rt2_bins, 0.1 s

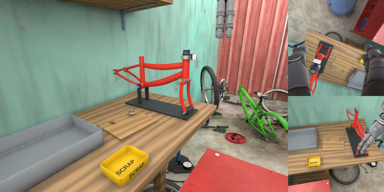R 541 -73 1188, 0 0 -100, 0 100 0, 152, tips 0 -92 177, 15 90 178, -15 90 178. Base. Camera 587 673 1169, 35 -88 -32, -93 -35 -4

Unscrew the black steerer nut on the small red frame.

0 128 128 127 128 128 128 0 128 128 128 128 128 128 128 128 128 128 128 128
